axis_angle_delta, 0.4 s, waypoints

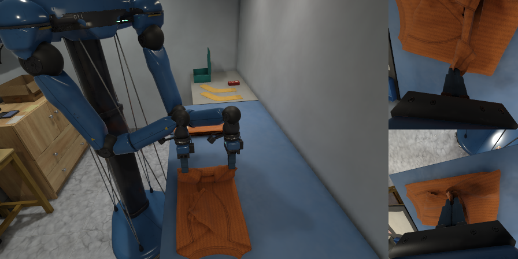R 391 46 918, 16 -18 -97, -67 70 -24, 6. L 536 186 918, 17 -18 -97, -67 70 -25, 2. Base. Camera 868 -390 1528, -58 62 -54, 75 65 -6

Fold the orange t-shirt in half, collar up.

right position: -0.1 0.1 0.0; rotation: -0.72 -0.69 0.02 0.1; gripper: 0.7
left position: 0.0 0.1 0.0; rotation: -0.65 -0.76 -0.05 0.2; gripper: 0.0
base: 5.9 -6.2 0.0
